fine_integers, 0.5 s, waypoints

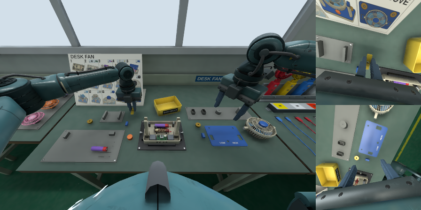R 393 -258 169, 0 0 -100, -86 -51 1, 70. L 520 135 55, 0 0 -100, -1 -100 0, 13. Base. Head 0 42. Camera 113 0 447, 74 0 -67, 0 -100 0
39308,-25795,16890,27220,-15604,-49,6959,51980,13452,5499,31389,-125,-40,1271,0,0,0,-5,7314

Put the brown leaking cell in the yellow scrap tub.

39926,-14332,18558,29654,-10279,-75,6959,53162,15105,3567,31426,-123,18,4,-12,7,0,-9,7298
